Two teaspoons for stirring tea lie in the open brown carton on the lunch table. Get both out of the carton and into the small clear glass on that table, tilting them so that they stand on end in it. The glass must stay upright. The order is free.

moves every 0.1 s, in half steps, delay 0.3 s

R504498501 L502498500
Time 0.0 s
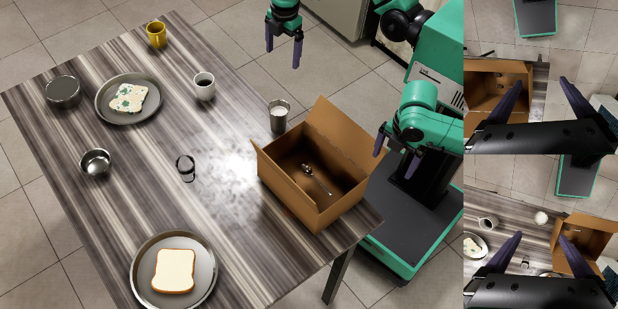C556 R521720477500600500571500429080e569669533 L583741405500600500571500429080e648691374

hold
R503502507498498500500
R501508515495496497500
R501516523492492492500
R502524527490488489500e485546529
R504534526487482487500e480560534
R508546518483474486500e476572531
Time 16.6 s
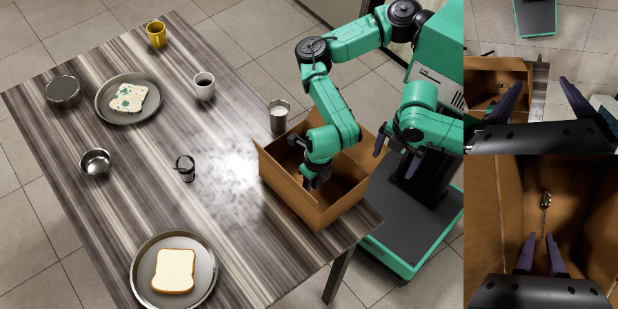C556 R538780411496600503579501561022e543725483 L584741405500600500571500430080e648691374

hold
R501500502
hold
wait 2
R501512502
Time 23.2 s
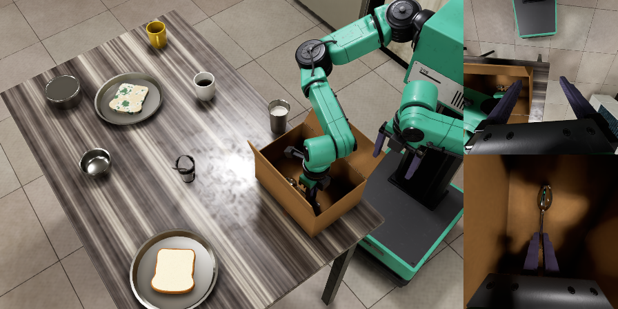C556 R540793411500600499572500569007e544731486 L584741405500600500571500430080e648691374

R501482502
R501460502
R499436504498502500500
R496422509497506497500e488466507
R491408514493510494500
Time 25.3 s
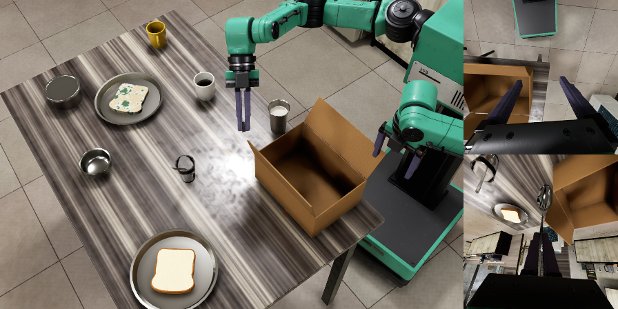C556 R492732428497570429600500496006e543715520 L583741405500600500571500430080e648691374

R397530501464534512500
R410536498468530513500
R425540497472526514500
R443542497477522511500
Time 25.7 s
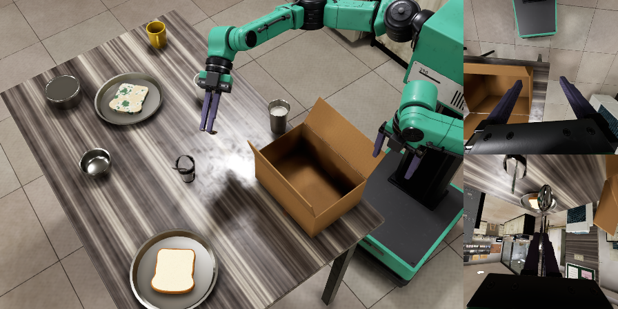C556 R467735430474547416596499470006e544718522 L583741405500600500571500430080e648691374

R460540497483520510500
R479534495488514507500
R493524496493510504500
R500512498497506503500
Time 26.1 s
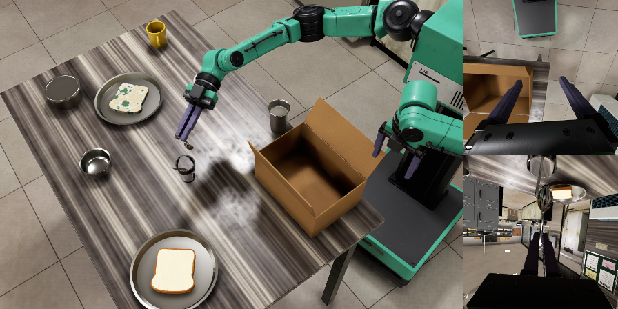C556 R451743430455528415589500454006e544725517 L583741405500600500571500430080e648691374

hold
hold
hold
hold
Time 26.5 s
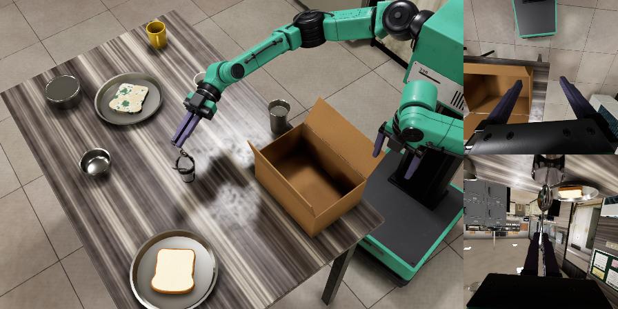C556 R449748429449522417585500448006e545729516 L583741405500600500571500430080e648691374

hold
R506496499
R507496497
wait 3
R504510501
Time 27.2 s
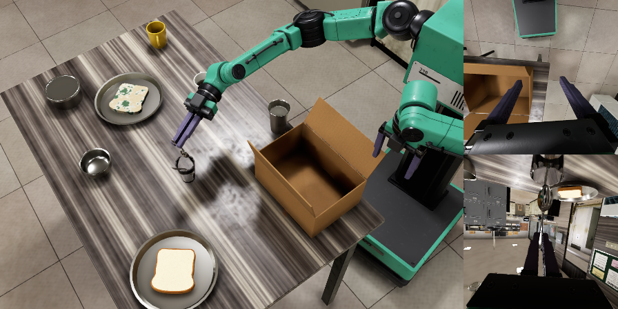C556 R449748429449522417585500448006e545728516 L583741405500600500571500430080e648691374

R503524503
R503538503498500500500
R504544501
R504546501
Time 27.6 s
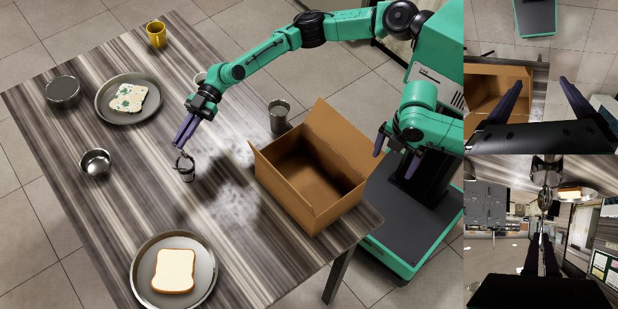C556 R449749429449522417585501448006e545729516 L583741405500600500571500430080e648691374

R504544501
R504538501
R504528501
R503520503e497504485
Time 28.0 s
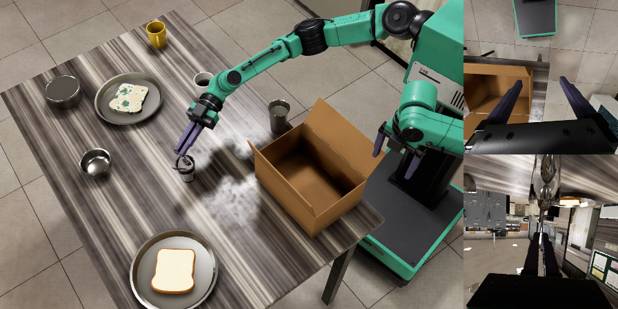C556 R449759429449522417585500448006e546734513 L583741405500600500571500430080e648691374

R503512503500498500500
R504504501
hold
hold
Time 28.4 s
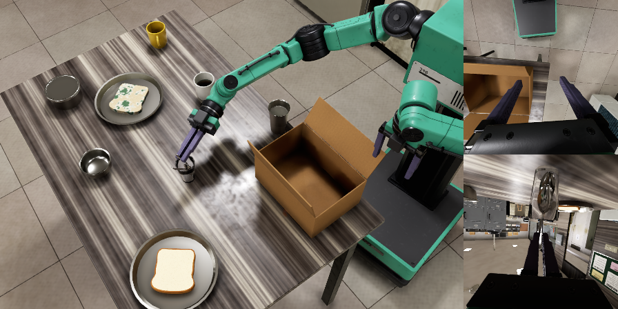C556 R449766430449522417585500448006e546737510 L583741405500600500571500430080e648691374

R504496501500500500516
hold
hold
hold
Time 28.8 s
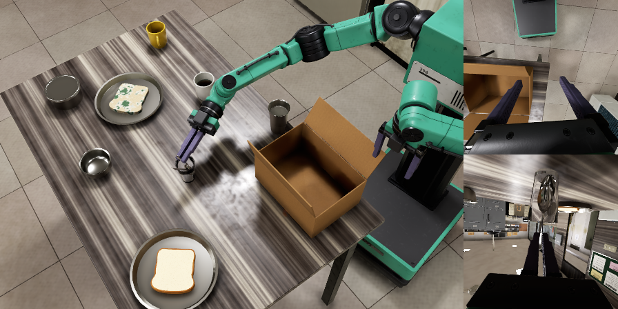C556 R449766430450522416586500449006e546737509 L583741405500600500571500430080e648691374

hold
hold
R504496501500500500528
R510488511
